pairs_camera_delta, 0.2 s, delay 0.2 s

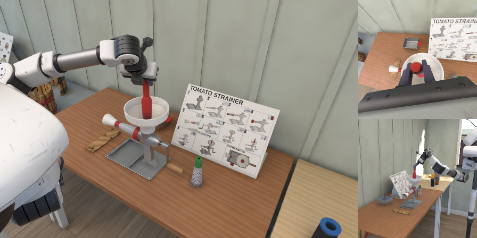R -115 -132 915, 10 24 96, 98 14 -14, 25. Base. Camera 814, 4 -82 -57

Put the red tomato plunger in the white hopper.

position x=-1 y=+17 z=+12 rotation rx=-0.1 ry=+0.0 rz=+0.0 grip=-25 | base forward=+0 left=+0 turn_left=+0.0
